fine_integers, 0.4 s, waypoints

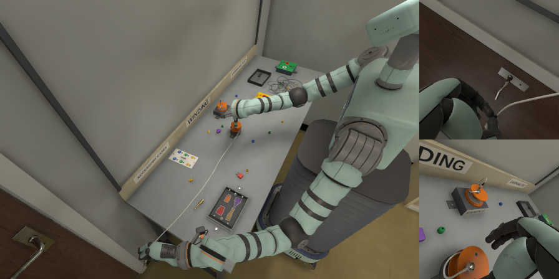R 497 5 83, 0 1 -100, 44 -90 -1, 60, tips 13 3 104, 18 75 105, 3 76 105. L 410 725 220, 51 44 -74, -68 -32 -66, 0, tips 14 -30 91, 16 -44 91, 5 -37 57. Base. Camera 164 737 906, 36 -52 -77, -85 -53 -3
49742,501,8301,-30534,-7105,-22,6011,1293,285,10435,1824,7539,10529,339,7573,10548,40990,72524,21955,-20870,12300,-3060,0,1439,-3036,9117,1578,-4445,9149,550,-3707,5682,0,0,0

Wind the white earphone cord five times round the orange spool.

49668,411,8116,-30722,-6778,-36,6065,1279,290,10435,1820,7528,10526,341,7587,10550,41069,72514,21997,-20870,12303,-3065,28,1508,-3369,8903,1592,-4201,9003,547,-3712,5654,-12,3,-1
